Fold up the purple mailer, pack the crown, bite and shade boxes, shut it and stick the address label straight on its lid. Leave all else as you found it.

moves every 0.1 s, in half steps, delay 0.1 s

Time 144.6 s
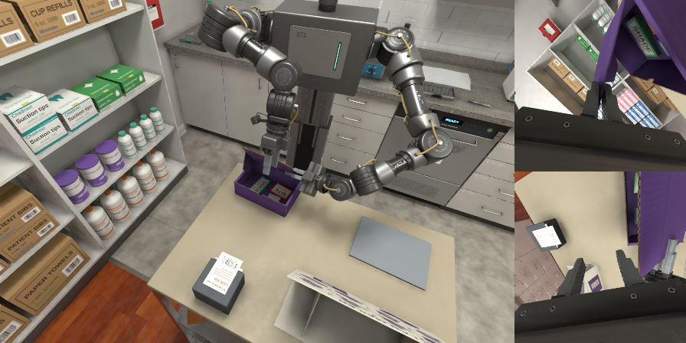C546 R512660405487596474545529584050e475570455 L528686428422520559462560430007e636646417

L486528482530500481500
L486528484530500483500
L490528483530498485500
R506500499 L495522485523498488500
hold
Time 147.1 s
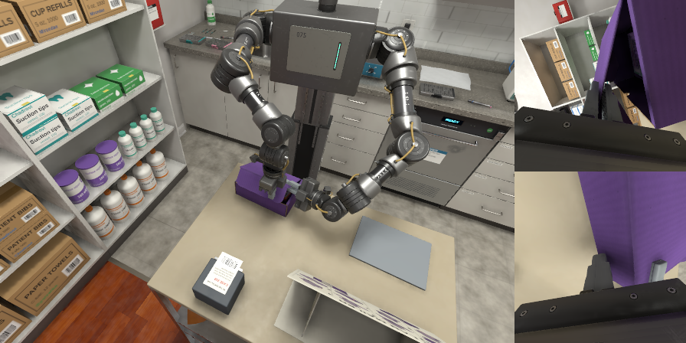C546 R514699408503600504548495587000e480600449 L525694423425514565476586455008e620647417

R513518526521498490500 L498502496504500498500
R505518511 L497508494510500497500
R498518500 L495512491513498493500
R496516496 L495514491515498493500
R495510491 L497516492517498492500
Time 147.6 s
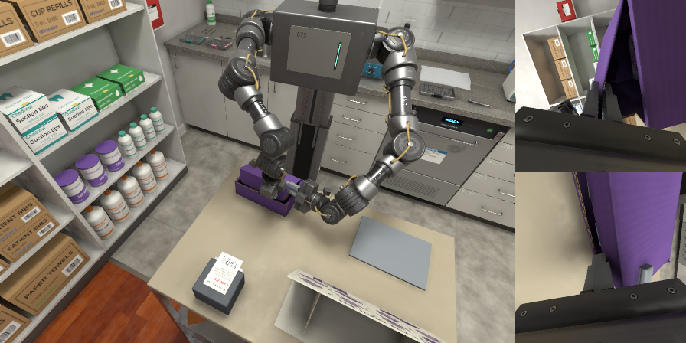C546 R517703413510598519547478586000e485606449 L524696422426512566479590461008e617647417

R493500489 L497516494517500492500
R487474493498500500500 L498512496511500495500
R478452502494500503500
R464436518487500507500e423432510 L500504500
R462436538481500510500
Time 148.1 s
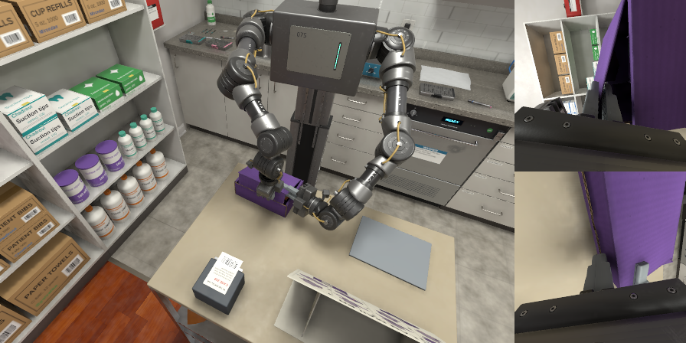C546 R513700411509598517547481586000e482603449 L523698421427509567484594470007e610647417

R484454555479500512500
R512480560479500510500
R520510542487500507500
R510528517
R504526502
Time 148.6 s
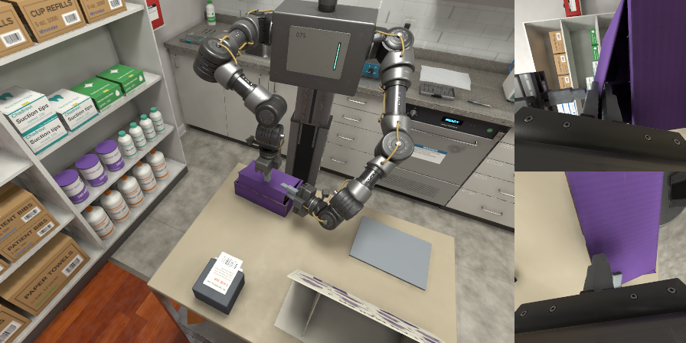C546 R511692423500600500548500588000e467593453 L523698421426509567484594470007e610648417

hold
hold
hold
L502500502500500500514
R500500500
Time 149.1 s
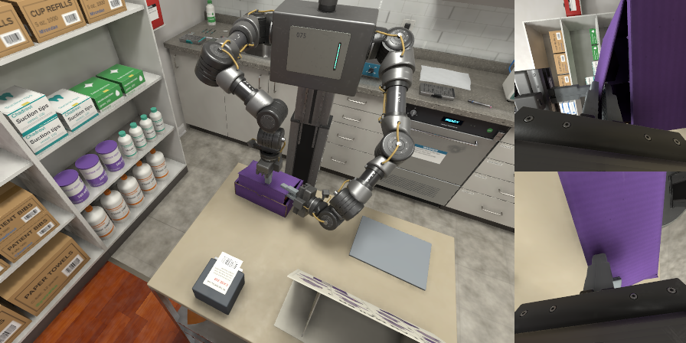C546 R511695423500600500548500588000e467595453 L523698421426509567485594471008e610648417

hold
L500498500500500502500
L509498491
L529496473
L547494457
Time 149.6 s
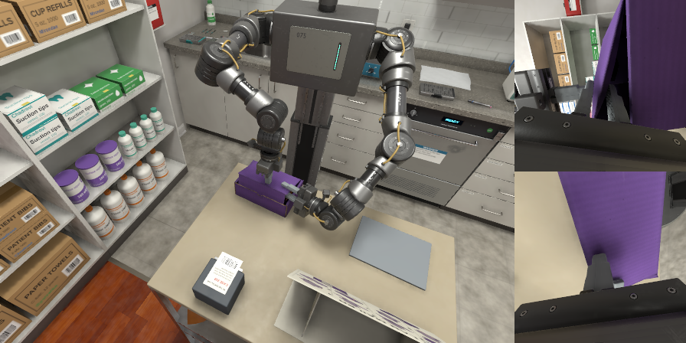C546 R511695423500600500548500588000e467595453 L524698420426509567485594471022e611648417

L551492453
L553490457
L554486463
R498512498 L558472486
R495528493500502500500 L560452520
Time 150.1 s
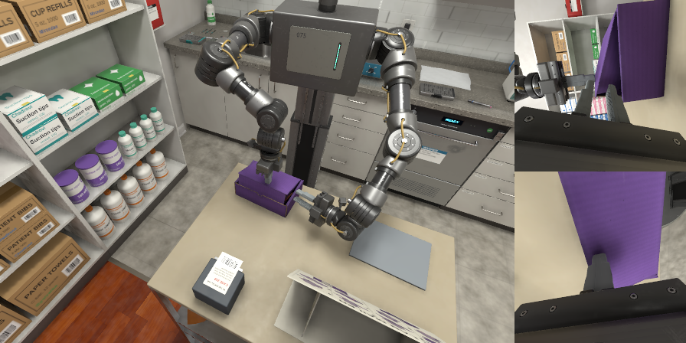C546 R511695423500600500548500588000e467595453 L538696409426509567485594471022e614642414

R493540493500504500500 L562438543
R494542495 L563432549
R496540498 L550446539
R498536500 L524474521e545492509
R498528500 Le512492499
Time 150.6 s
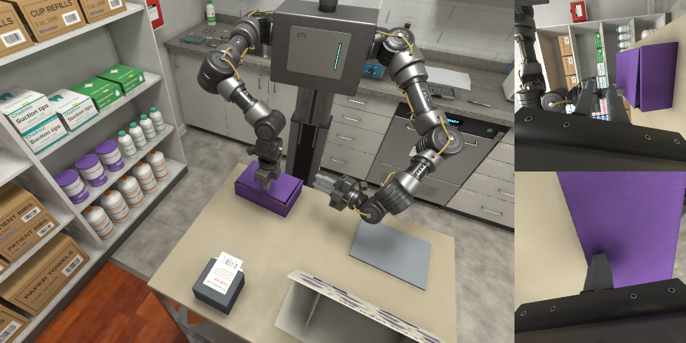C546 R510704422500600500550500587000e468602453 L553682417426509566485594470022e644641416

hold
hold
hold
R486464495493486491500e460466514 L488492501468504515478e498500500
R473426489484470478500e412440533 L476484504437508530500e513474491
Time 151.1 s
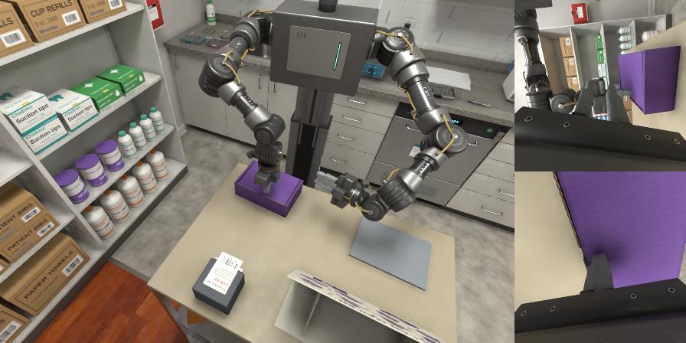C546 R510707422500600500549500587000e469605453 L554681418426509567484594471022e645640416

R459416486472454463500e371448563 L471480505426510535500
R451426487462442456500e352472587 L471478505424512532500
R448432483453436453500 L471482505422516532500
R448440479446438454500 L474484503424520532500
R448452481440442460500 L476490500426524531500
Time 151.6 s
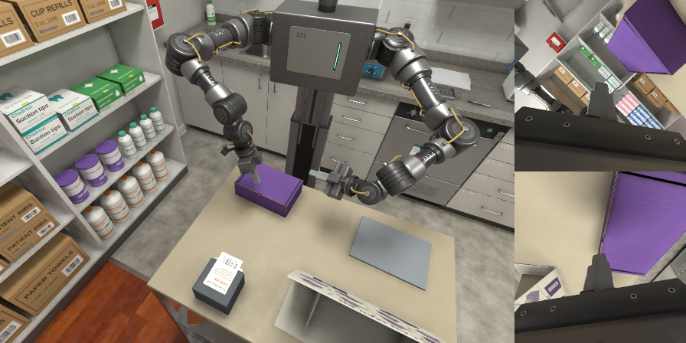C546 R500688418535592481510517598000e437595470 L547676419428530562456549425000e648631413

R448456481433446463500 L478490500427526529500
R446464480429450465500 L478492502427530529500
R444470482425458466500 L476494504429534525500
R442480482419464468500e476576554 L474498501429536525500
R439488484415472469500e494588538 L476500500431538523500
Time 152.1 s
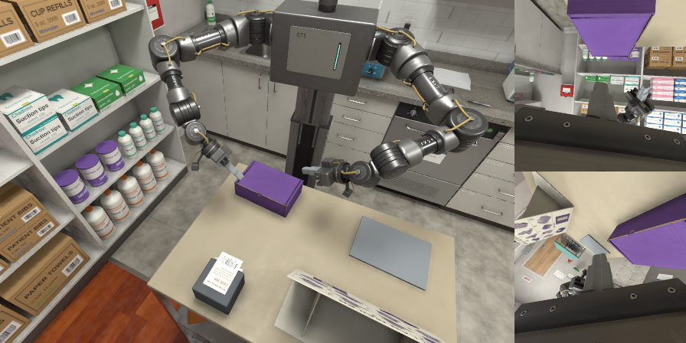C546 R486678413575555462482571568000e417608494 L540674419432550553431481430000e645621409

R437496484413478471500 L478502500431542521500
R441500486418486474500 L478502500432546517500e459450484
R462506496448492483500 L478506500434548515500e455452485
L476506500434552515500e451456487
L478508502436552514500e451460489
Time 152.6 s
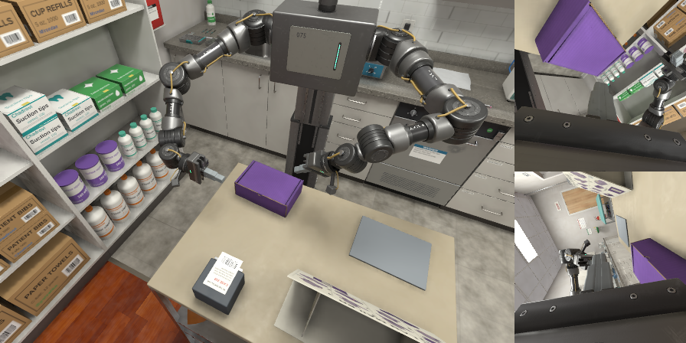C546 R471677409590507456494600505000e421633499 L534675419440569541422439489000e635609405

L482508502443550510500
L488506501463532506500
hold
hold
hold
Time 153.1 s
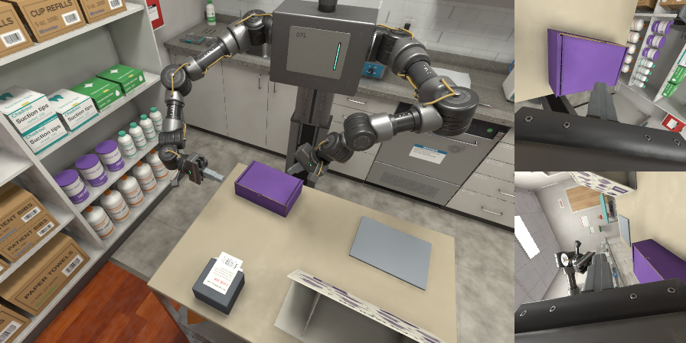C546 R471677409590505456495600503000e422634499 L529677420447579531432439540000e626602403

hold
hold
R500500502 L500498502
R500498502
L502500502
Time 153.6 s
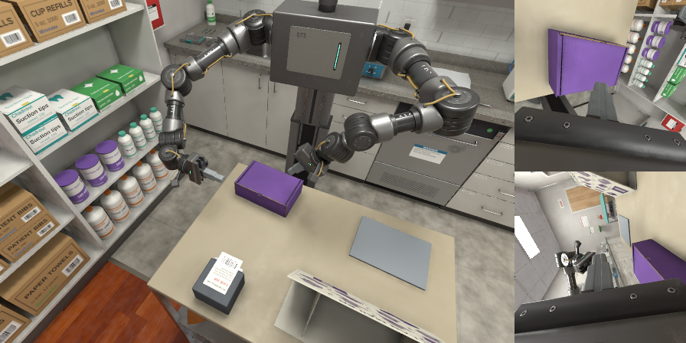C546 R471677409590505456495600503000e422634499 L530677420447579531432438539000e626602403

L502500502
hold
hold
hold
hold
Re496504504 L500498500e500502500
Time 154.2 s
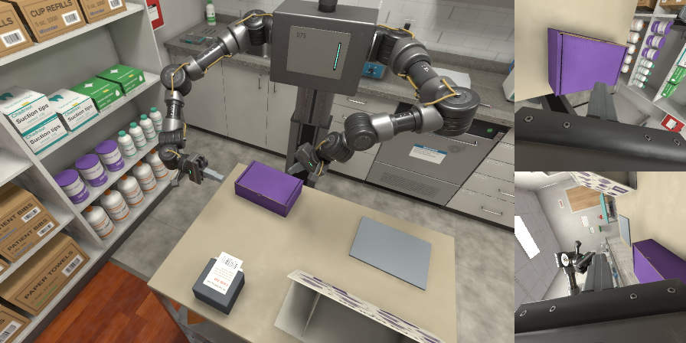C546 R471677409590505456495600503000e421634499 L530676420447579531432438539000e627602403

Le500502498
Re492504503 Le502504500
Re492504503 Le502506500
Re491508505 Le502510500
R500496500498500500500e489508505 Le502510500
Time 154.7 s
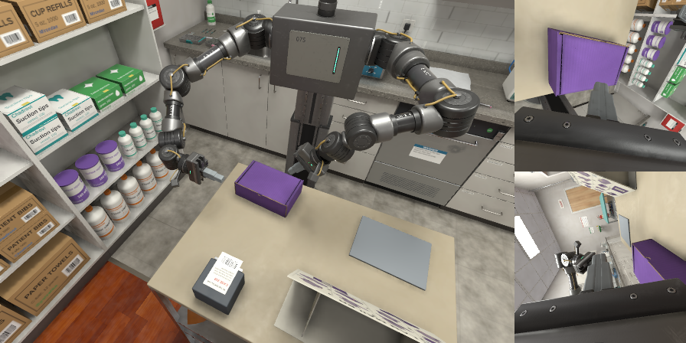C546 R471677409590506456495600503000e420635500 L530676420447579531432438539000e627603403

Re489508505 Le502512500
Re487510507 Le502512500
Re487512507 Le502512500
Re487514507 Le504514502
Re487514509 Le504516502
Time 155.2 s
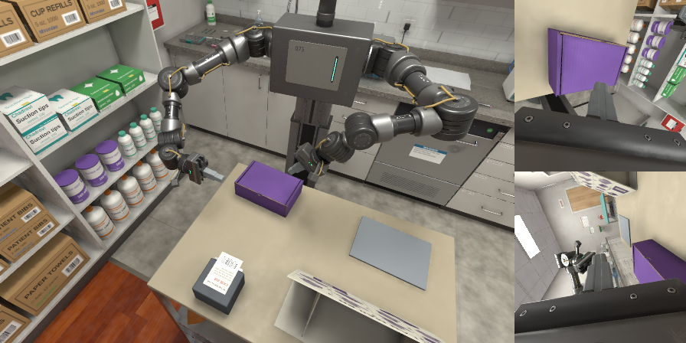C546 R471676409590505456495600502000e417638501 L530676420447579531432438539000e628606404

Re489516509 L500498500e502516502
Re491514507 Le502514502
Re491514505 Le502512502
Re491516507 Le502514504
Re491518507 Le502516504
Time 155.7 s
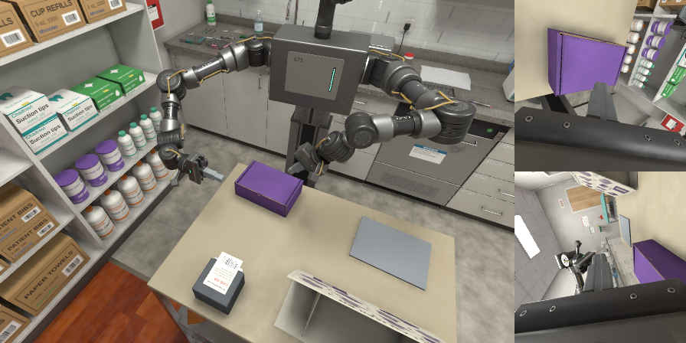C546 R471676409590505456495600502000e414641503 L530676420447579531432438539000e629610404

Re491516507 Le502516504
Re493518507 Le502516504
Re493518507 Le502514504
Re493516505 Le502514504
Re493518505 Le502516504
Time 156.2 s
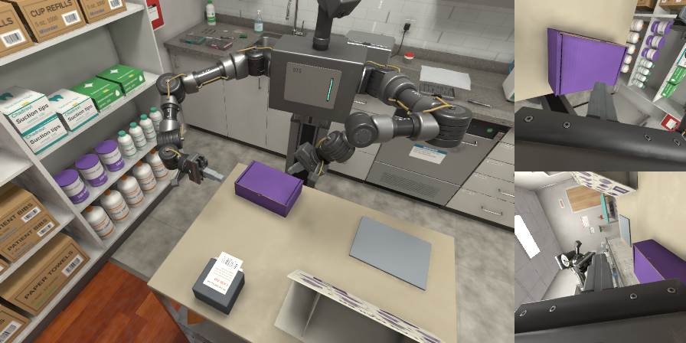C546 R471676409590505456495600502000e412646505 L530676420447579531432438539000e630614405

Re495518506 Le501516506
R500500500e495520506 Le501516506
Re495520508 Le499518506
Re495520506 Le499516506
R500500500e495520506 Le499516506
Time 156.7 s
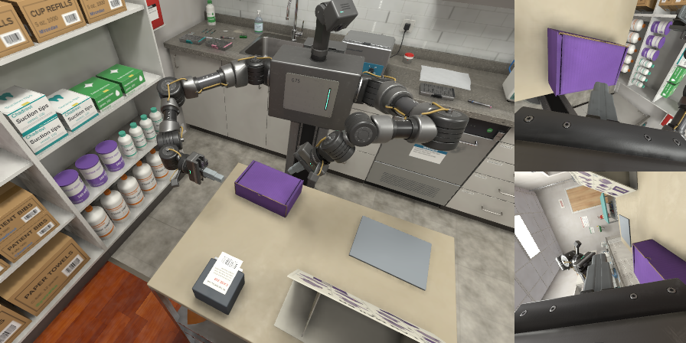C546 R471676409590505456495600502000e411651507 L530676420447579531432438539000e630619407

Re497518506 L500502500e499514506
Re498514504 Le499512506
R500500500
Re498510502 Le500506504
hold
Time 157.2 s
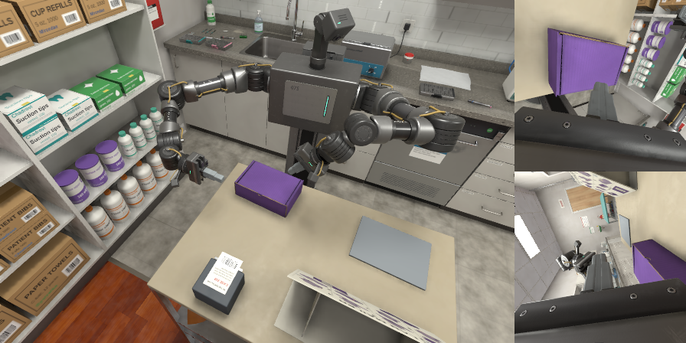C546 R471676409590505456495600502000e410655508 L530676420447579531432438539000e630622408

hold
hold
hold
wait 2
R500502502
R498500502 L502500500 B500500502
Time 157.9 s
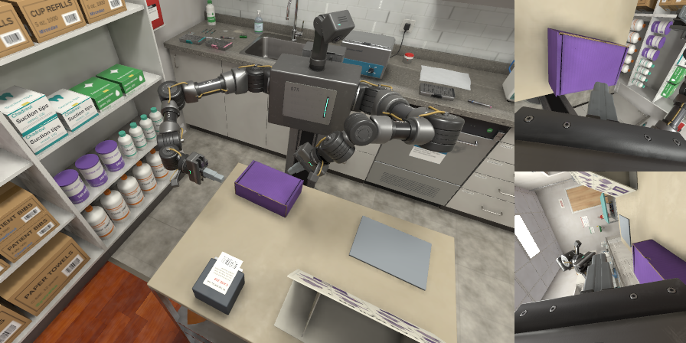C546 R471677409590505456495600502000e410656508 L530676420447579531432438539000e630622409

R498500504 L504500500 B500500504
R498500504500502500500 L506500499 B500500505
R496500504 L506500499 B500500506
R493500505500502500500 L506500499500498500500 B500500508
R489500509500502500500 L506500499 B500500510
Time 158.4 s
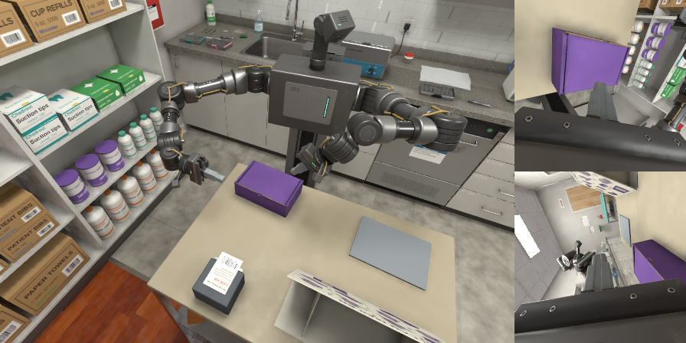C546 R472677409590505457495600502000e410656507 L533676419446579530431438538000e633623410

R487500511500502500500 L506500499500498500500 B500500511
R485500512500504500500 L506500499 B500500512
R482500514500504500500 L504500498 B500500513
R478500516500504500500 L504500500 B500500514
R476500518500506500500 L506500499500498500500 B500500516
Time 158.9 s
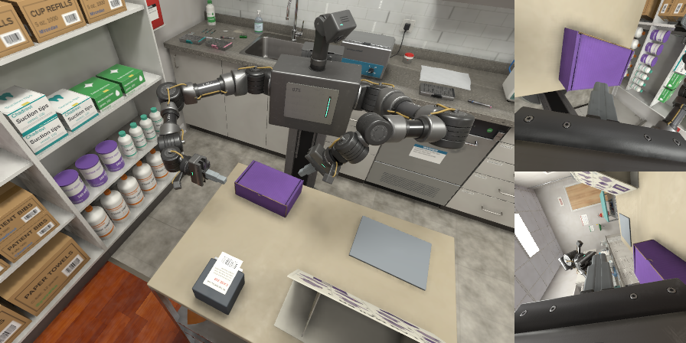C546 R473677408590505458495600502000e409656505 L539676417444579527429438534000e640623413

R476500520500506500500 L506500499 B500500517
R474500519500506500500 L506500501 B500500518
R470500521500506500500 L504500500 B500500518
R468500523500506500500 L504500498500498500500 B500500519
R465500525500508500500 B500500521
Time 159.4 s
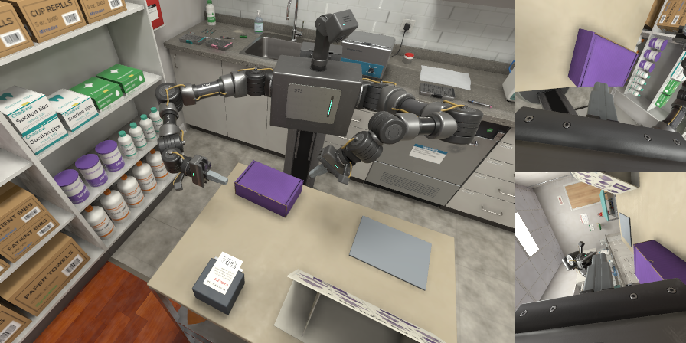C546 R474677407591505458495600502000e408656504 L549676416443579522427438528000e649623418

R467500527500508500500 L504500500 B500500522
R465498527500508500500 L506500501 B500500522
R463498528500508500500 B500500522
R459500530500508500500 L502500500 B500500523
R459500530500508500500 B500500524
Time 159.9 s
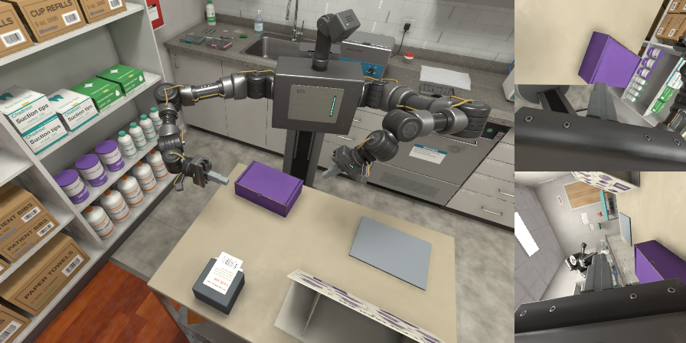C546 R475677406591505459495600502000e407655502 L560676415441579517424438522000e660623426

R459500530500508500500 L502500500500498500500 B500500524
R459500530500510500500 B500500524
R457500532500510500500 L502500500 B500500525
R457500532500510500500 L502500500 B500500525
R457500532500510500500 L502500500 B500500525
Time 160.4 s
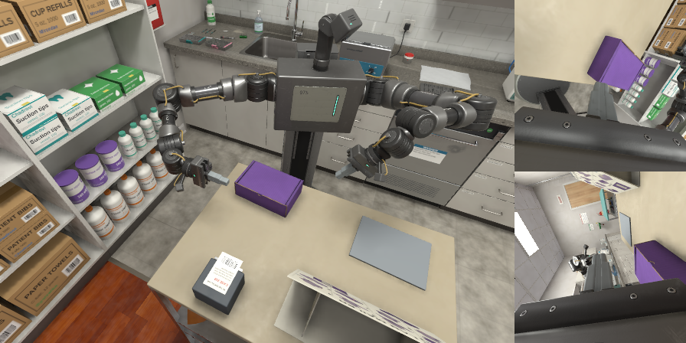C546 R476677406591505459496600502000e407655502 L571676415439579511423438514000e670623435

R455498532500510500500 B500500524
R454498534500508500500 B500500524
R456500534500508500500 B500500524
R457500532500510500500 B500500525
R457500532500510500500 B500500524
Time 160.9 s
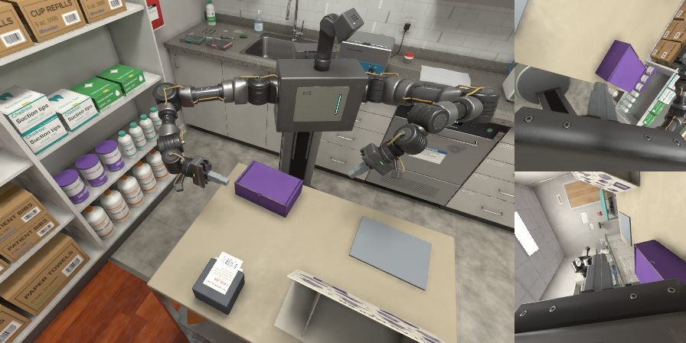C546 R476677406591505459495600502000e407655502 L583677416439579505422438507000e679623445

R457500532500510500500e494504556 L498500500 B500500523
R457500532500510500500e496504556 B500500522
R459500530500508500500e496504554 L496498500 B500500521
R459500530500508500500 L496498500500502500500 B500500521
R461500528500508500500 B500500520
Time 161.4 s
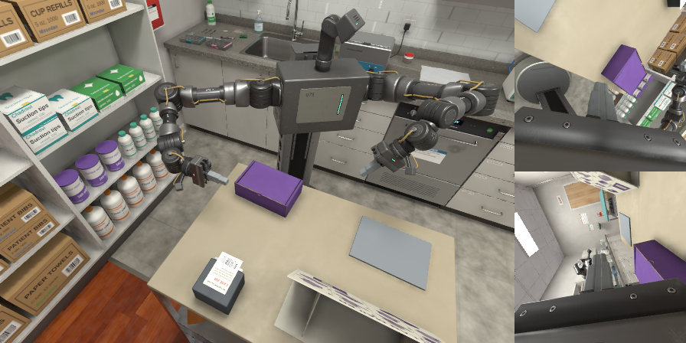C546 R475677407591505459495600502000e409655503 L593676417438579500421438500000e686624455

R463500526500508500500 L498500500 B500500519
R465498527500508500500 L496500500 B500500518
R465500527500508500500 L496500500 B500500517
R467500525500506500500 L496500500 B500500516
R469500523500506500500 L496500500500502500500 B500500515
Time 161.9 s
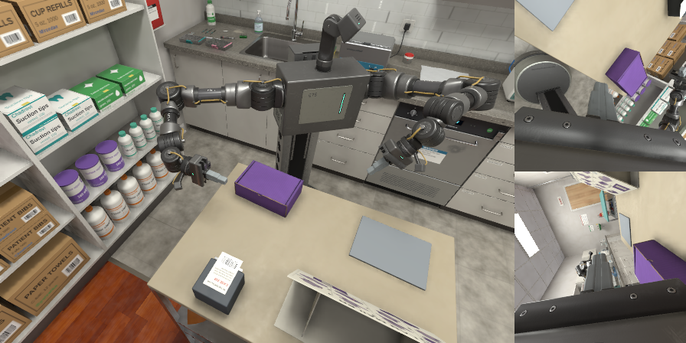C546 R474677407591505458495600502000e410655504 L600676419438579496421438495000e691623463

R472500519500506500500 L496500500 B500500513
R474500519500506500500e500508538 L496500498 B500500512
R476500520500506500500e501504534 L496500498 B500500511
R478500518500504500500e501500526 L496500500500502500500 B500500510
R480500514500504500500 L496500500 B500500508
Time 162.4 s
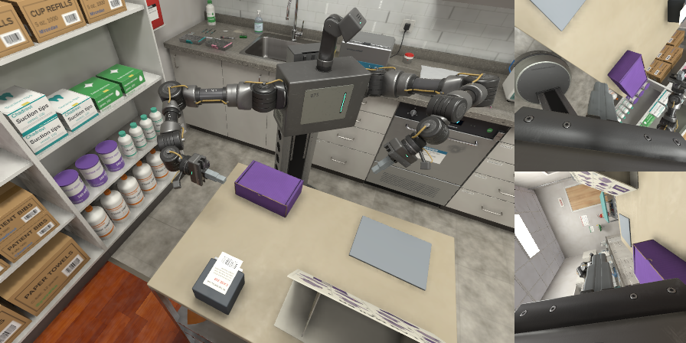C546 R473677408590505457495600502000e412655506 L604676421439579494422438492000e693623469

R483500512500504500500 L494500499 B500500506
R485500511500504500500 L494500497 B500500505
R487500509 L494500497500502500500 B500500504
R491500507500502500500 L496500500
R493498505 L496500500
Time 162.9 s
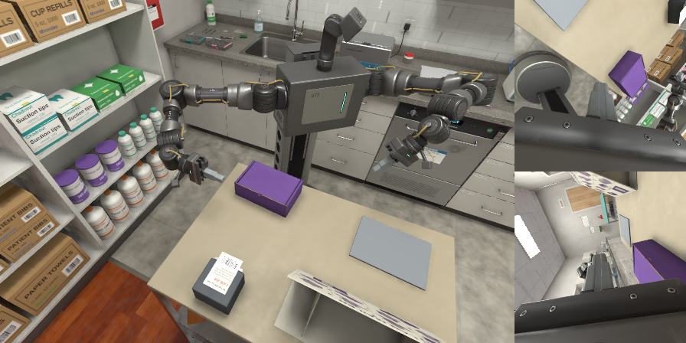C546 R471677409590505456495600502000e413655508 L605676421439579494422438492000e694623471

R495498506 L496500500
R496500504 L496500498500502500500
R498500502500502500500
L498500500
hold
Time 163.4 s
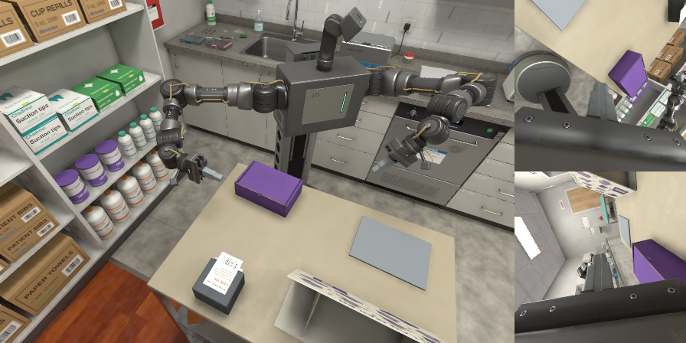C546 R470677410589505455496600503000e413655510 L604677421439579495422438492000e693623470

hold
R499502494500500500528
R492510463
R485520430
R481526414
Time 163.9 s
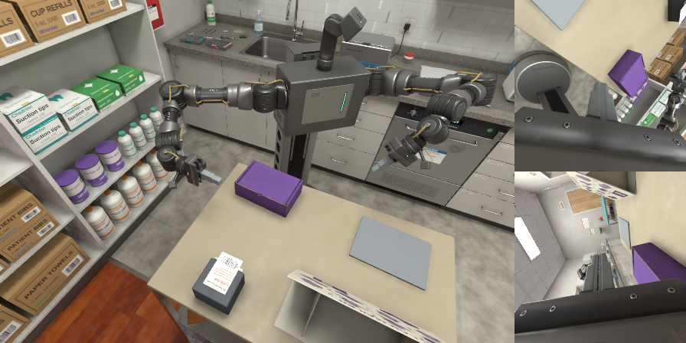C546 R469678405589505455496600502007e413655507 L604676421439579494422438493000e692623470

R479526411500500500500
R481524414
R481522416500500500500
R482522420
R481520426
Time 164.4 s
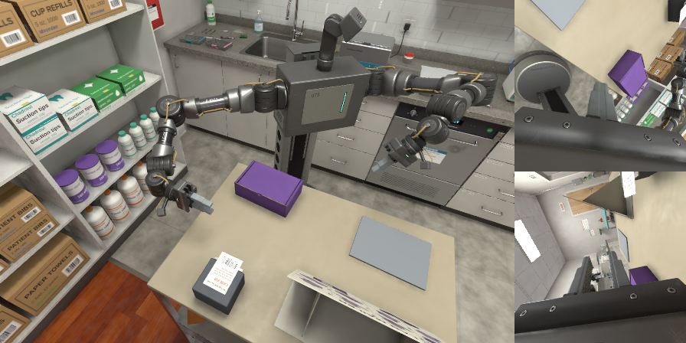C546 R463685382590505456496600503028e415657482 L604676421439579494422438493000e693623470

R483518432e544512388
R490518441e549536398
R493518447500498500500e551564417
R493514455
R493512475
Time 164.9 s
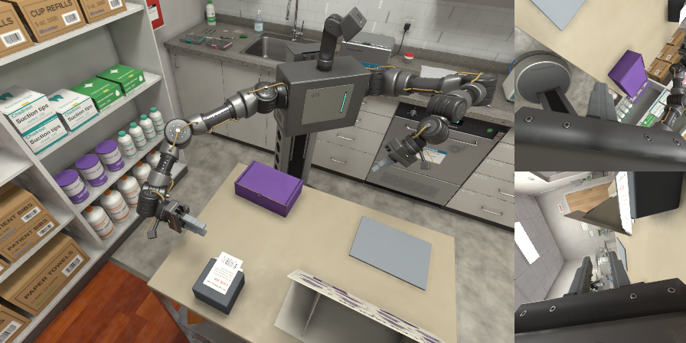C546 R460689365590506457494600502028e426664455 L604676421439579494422438493000e693623470

hold
R498498502
hold
hold
hold
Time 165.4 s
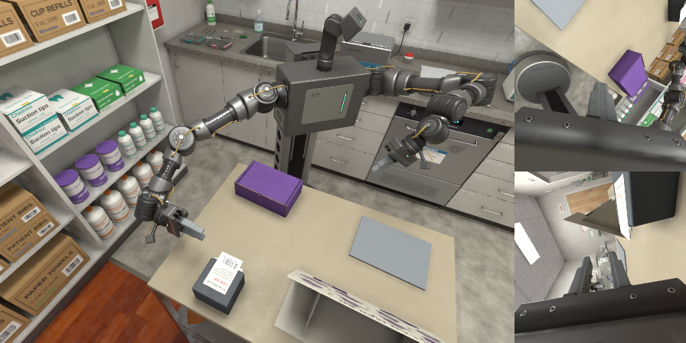C546 R459690363590506457495600502028e429670451 L604676421439579494422438493000e692623470

hold
R502500500
hold
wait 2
R513536493
R526568487
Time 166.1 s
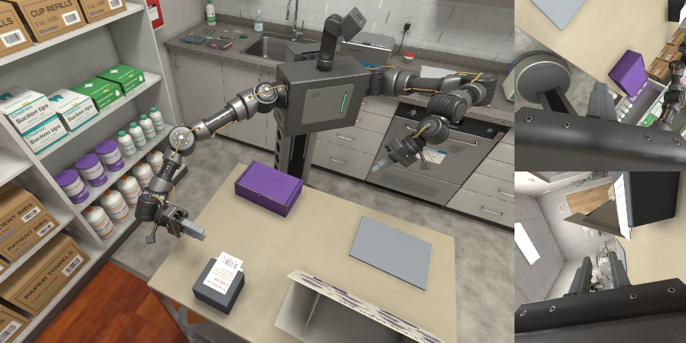C546 R459690363590506457495600502028e429670451 L604677421439579495422438493000e693623470

R534572481
R538552480
R540532482
R540516484
R536506484
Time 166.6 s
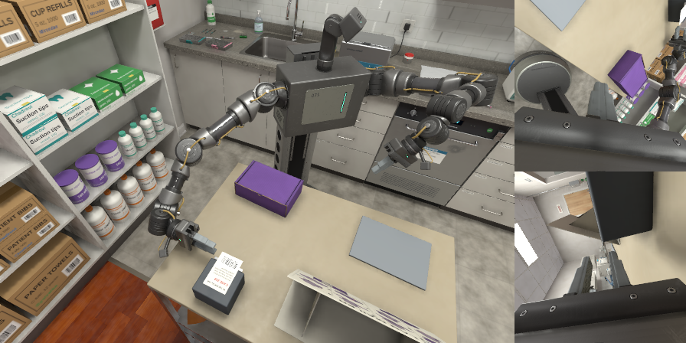C546 R468705359590505457495600502028e436679446 L604677421439579495422438493000e693623470

R536504482e516498480
R534502483500500500500
R532502485
R521500492
hold
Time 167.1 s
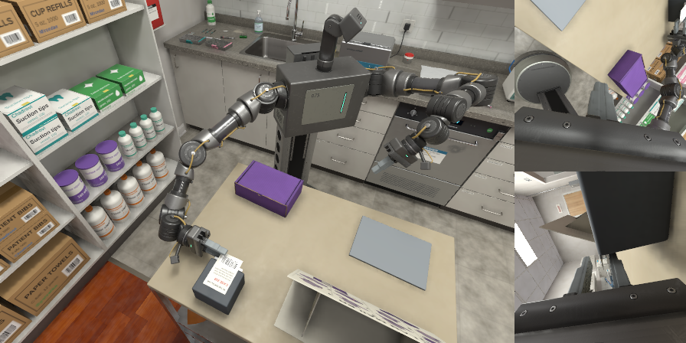C546 R477706354590505457495600502028e439677441 L604677421439579495422438493000e692623470

hold
R498500500
R500500500500500500472
hold
hold
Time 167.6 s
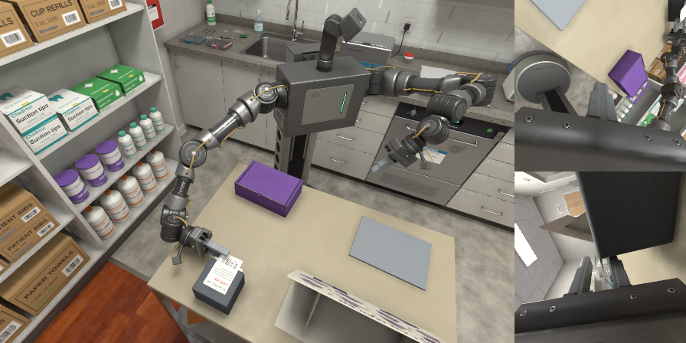C546 R478706354590505457495600502028e439677441 L604677421439579495422438493000e692623470

hold
hold
hold
hold
hold
